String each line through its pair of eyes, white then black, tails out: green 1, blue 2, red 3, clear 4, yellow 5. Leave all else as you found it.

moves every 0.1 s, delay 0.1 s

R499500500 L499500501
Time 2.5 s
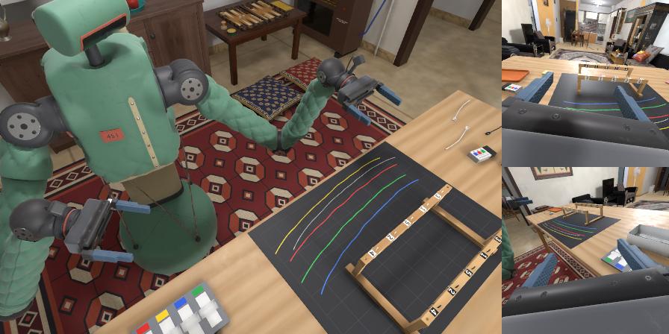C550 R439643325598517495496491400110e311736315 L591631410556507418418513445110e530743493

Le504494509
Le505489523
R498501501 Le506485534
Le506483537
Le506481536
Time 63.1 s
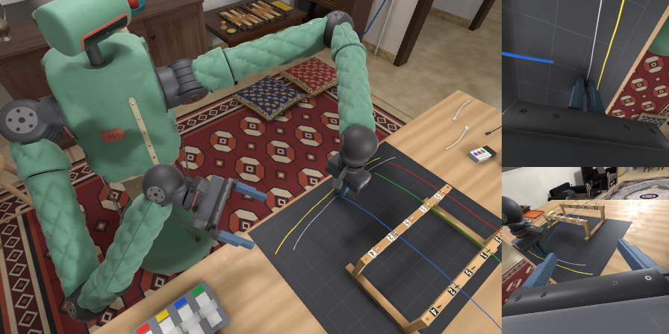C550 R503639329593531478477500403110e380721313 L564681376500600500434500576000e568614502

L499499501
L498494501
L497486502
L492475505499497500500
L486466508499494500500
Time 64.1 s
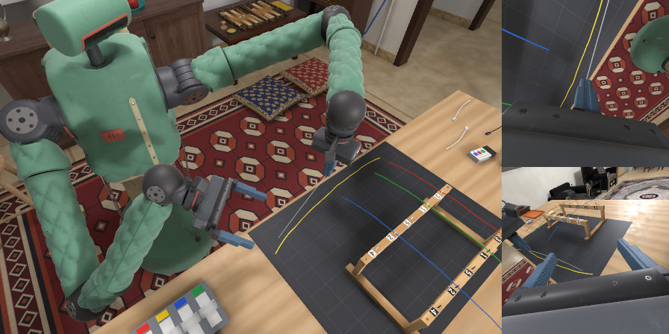C550 R503639329593531478477500403110e380721313 L548657380500600496417502556000e566610507

L473484502497481501500
L480492502497480501500
L485496501497480501500
L487499500497481501500
L487499500497481501500
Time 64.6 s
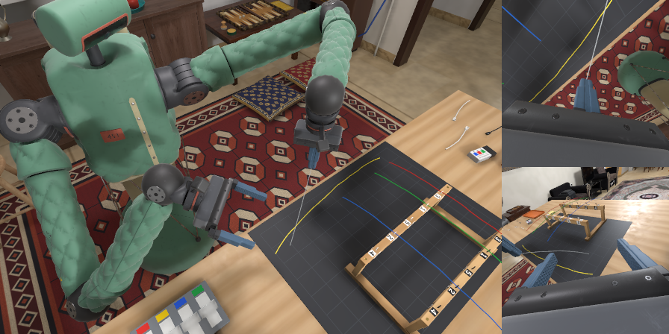C550 R503639329593531478477500403110e380721313 L539652380501600490403503524000e564608508

L487499501497481501500e500500499
L487500501497481501500
L487502501497481501500
L488501501497481500500
L487501501497480500500
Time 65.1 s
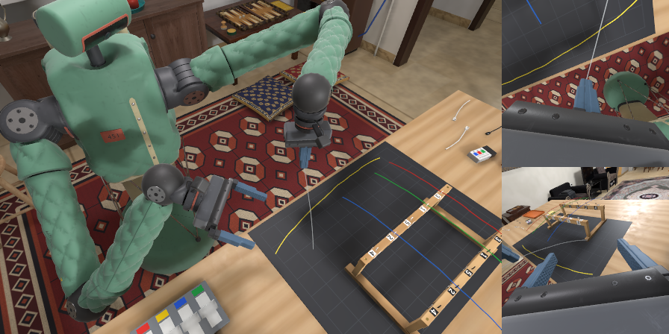C550 R503639329593531478477500403110e380721312 L533652380504599486401503490000e564607509

L487501500497481501500
L489503499497482501500
L492505497497483500500
L498506492498487500500e501493490
L503507487499491500500
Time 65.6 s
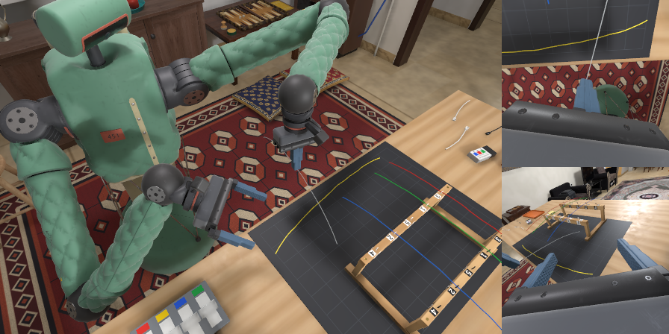C550 R503639329593531478477500403110e380721312 L529654378508598483408501460000e563604507

L506507487499496500500
L506505489
L503503494
L501501498500500500500
L499500501
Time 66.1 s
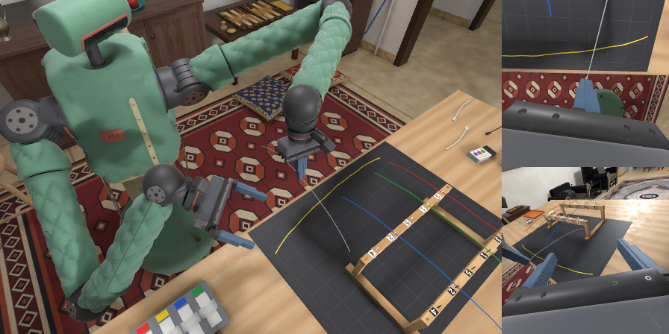C550 R503639329593531478477500403110e380721313 L532656374509598482410500457000e564601504

hold
hold
L499500500
L499501498498497499500
L499501496496494498500
L499502494494491496500
